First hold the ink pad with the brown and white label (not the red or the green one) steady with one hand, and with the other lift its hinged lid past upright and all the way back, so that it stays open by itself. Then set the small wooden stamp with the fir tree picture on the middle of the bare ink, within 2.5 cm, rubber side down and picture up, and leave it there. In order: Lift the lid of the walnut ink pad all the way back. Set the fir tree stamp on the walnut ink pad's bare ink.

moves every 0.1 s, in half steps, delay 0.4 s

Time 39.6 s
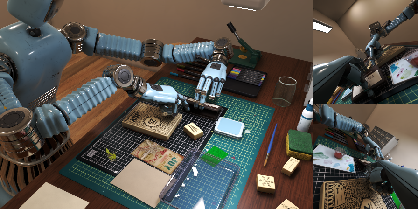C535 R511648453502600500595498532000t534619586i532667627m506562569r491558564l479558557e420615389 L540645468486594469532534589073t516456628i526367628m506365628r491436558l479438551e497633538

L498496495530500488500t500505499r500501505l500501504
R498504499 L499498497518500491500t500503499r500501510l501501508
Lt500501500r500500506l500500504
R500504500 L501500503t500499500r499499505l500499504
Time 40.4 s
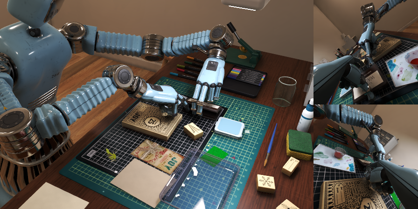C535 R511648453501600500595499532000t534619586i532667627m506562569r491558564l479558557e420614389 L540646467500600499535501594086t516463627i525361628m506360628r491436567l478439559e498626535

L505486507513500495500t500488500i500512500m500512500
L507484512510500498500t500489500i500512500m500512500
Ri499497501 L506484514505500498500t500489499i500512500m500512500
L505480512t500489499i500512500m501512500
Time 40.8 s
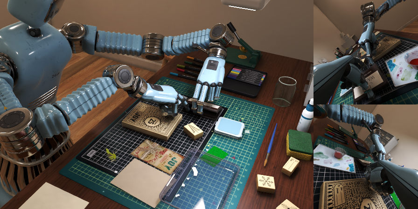C535 R511648453501600500595499532000t534619586i532667627m506562569r491558564l479558557e420614389 L541644468502600507535493594064t516452628i525372627m506371628r491437572l480440563e498623534

L505480512500498500500t500489499i500511500m501511500
L505482512497496501500t500490501i500505500m500505500
Ri500497502 L505484513495496502500t500496499i500504500m500504500
R500504500 L505486516495498502500t500497501
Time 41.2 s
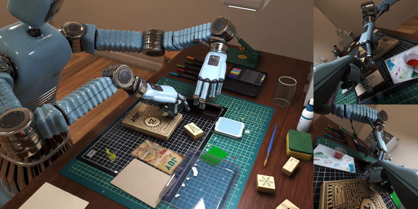C535 R511648453501600500595499532000t534619586i532667626m506562569r491558564l479558557e420614389 L542640471503599510534490593036t516439627i526386627m507386628r491437572l480440563e498618533

L505488516495498502500t500497499i500501500r500500499l500500499
L507490517492496503500t500500502l500499500
L509492518492496503500t499503501
L510492521492496503500l501500500
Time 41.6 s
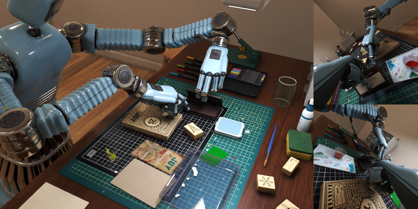C535 R511648453501600500595499532000t534619586i532667627m506562569r491558564l479558557e420614389 L543637474502600507532493594024t516432627i526391627m507391628r491437572l480440563e498617535

Ri500498502 L510496521490496502500t500499500e497500523
R498504499 L509500522487496503500
L509504522485496504500
L513506520484496505500
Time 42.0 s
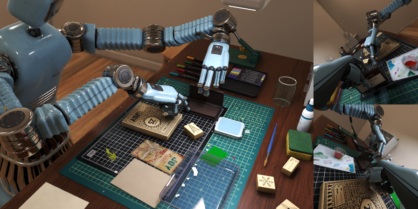C535 R511648453502600501595498532000t534619586i532666627m506562569r491558564l479558557e420614389 L545635478500600500529501596025t515433629i526391627m507392628r491437571l479439563e498617538

L513512509484494505500t500499500
L516518499482492505500
L514520507482492505500
L512520521483492503500
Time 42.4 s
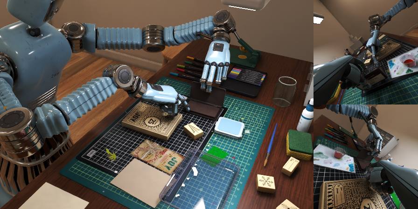C535 R511648453502600501595498532000t534619586i532667628m506562569r491558564l479558557e420614389 L548636482496599488526513596022t516430629i526391627m507392628r491437571l480440563e498619543

Ri499498501 L511522528485492504500
L510524525487494503500
L508524520493492501500
L508520515498492499500
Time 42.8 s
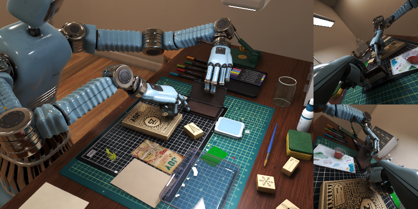C535 R511648453502600501595498532000t534619586i532667628m506562569r491558564l479558557e420614389 L551640484495597474519526595021t516429629i526391627m507392628r491437571l480440563e497625546

L509512513504490500500
L508506515509486500500
Ri500498500 L507492512512484499500
L506482510514484498500
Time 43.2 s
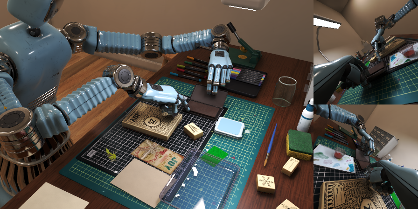C535 R511648453502600501595498532000t534619586i531667627m506562569r491558564l479558557e420614389 L553645488496595470513530594021t516429629i526391627m507392628r491437571l480440563e495631551

L505486504510490498500
Ri500497502
Ri500496502 L500500500
Ri500496503
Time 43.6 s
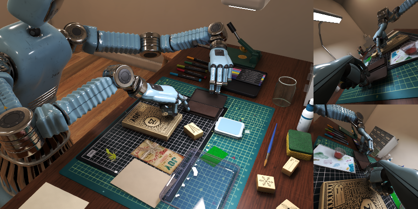C535 R511648453501600501595498532000t534619586i532667626m506562569r491558564l479558557e420614389 L555644491499598478503522597021t516429629i526391627m507392628r491437571l480440563e494631556

hold
Ri499496503
Ri499497502
hold
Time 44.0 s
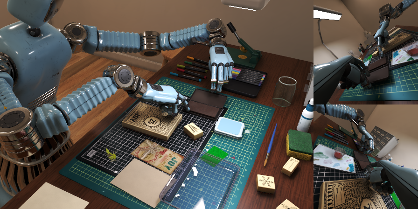C535 R511648453501600500595499532000t534619586i532666626m506562569r491558564l479558557e420614389 L555643491500598479502521598021t516429629i526391627m507392628r491437571l480440563e494631557

hold
hold
hold
Ri500498502
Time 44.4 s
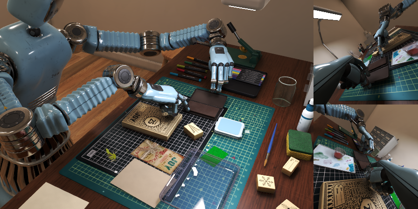C535 R511648453502600501595498532000t534619586i532666627m506562569r491558564l479558557e420614389 L555643491500598479502521598021t516429628i526391627m507392628r491437571l480440563e494631557

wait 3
Ri500498501
Ri500499500
hold
Ri499498501
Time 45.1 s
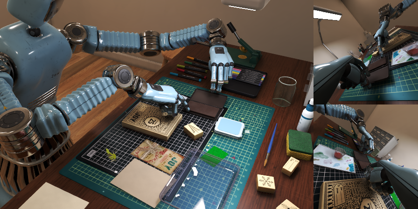C535 R511648453501600501595498532000t534619586i532667627m506562569r491558564l479558557e420614389 L555643491500598479502521598021t516429628i526391627m507392628r491437571l480440563e494631557

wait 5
Ri500497501
hold
hold
hold
Lt500501500
Ri499497502
hold
R498502499 L498498499t500502500i500496500m500495500
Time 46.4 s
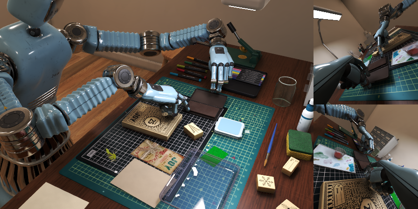C535 R511648453501600501595498532000t534619586i532667627m506562569r491558564l479558557e420614389 L555643491500598479502521598022t516430628i526391627m507392628r491437571l480440563e494631557

R492482494499502502500 L496482494502494501500t500517499i500484500m500483500
R484456488499504502500i500497502 L493462483504488502500t500528499i500473500m500473500
R462438473499506502500i500501500 L481452462503484499500t500525499i500476500m500477500
R442438456499508502500i501502499 L472458439503480499500m500486499
R430450443500508500500i500502499 L466470428504478502500t500505499
R423460440500508500500 L465480422504478502500e499498502
R419470438499508502500 L464488420502478501500
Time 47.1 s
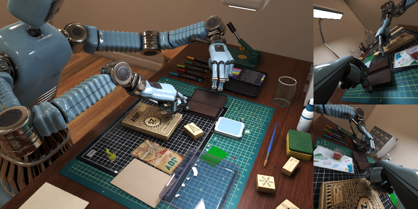C535 R507640450501600500596499529000t534619586i531664628m506562569r491558564l479558557e417610387 L553637487501598481494519598070t516454628i526367628m507367628r491437571l480440563e493630559

R417476437501508503500 L464492420502478501500
R418480435501508503500 L464498420502478501500
R416484434499506502500e380468490 L464502420502478501500
R416486434499506502500 L464506420502478501500
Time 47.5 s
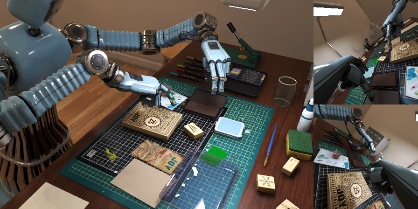C535 R493631439501600500597499524000t534619586i531666627m506562569r491558564l479558557e398604379 L547632472502599485479516597079t516459627i526363628m507362627r491437571l480440563e493630558

R416488434501508503500 L463510422503478499500
R416492434501508503500 L465520422503478499500
R418492435500508500500 L467524426502478501500
R432492449500506500500 L475528446502482501500
